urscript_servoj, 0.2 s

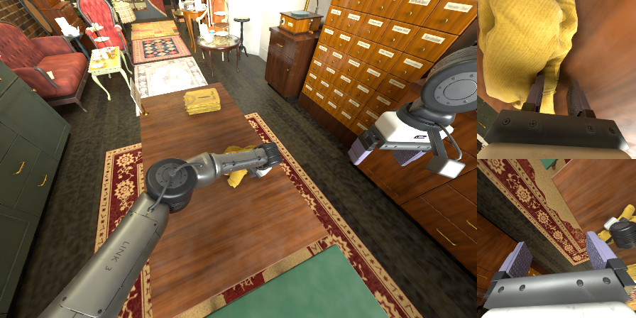R joints 123 56 -105 105 110 -98 48, 477 -312 326, 0 0 -100, 0 100 0, 94. L joints 85 -7 -109 54 73 -81 24, 634 -39 29, 28 31 -91, -61 -67 -42, 40. Torso joints 252. Base. Head 2 52. Camera 235 3 610, 62 2 -79, 3 -100 0
servoj([2.1418, 0.9857, -1.8277, 1.8365, 1.9270, -1.7071, 0.8340]) # right
rq_move(0) # right
servoj([1.4842, -0.1142, -1.9097, 0.9492, 1.2779, -1.4167, 0.4219]) # left
rq_move(146) # left
set_torso([0.252])
set_base([0.000, 0.000, 0.0000])
set_head([0.0335, 0.9069])

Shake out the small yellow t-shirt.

servoj([1.4760, -0.1169, -1.9115, 0.9351, 1.2734, -1.4086, 0.4139]) # left
set_base([0.000, 0.000, 0.0002])
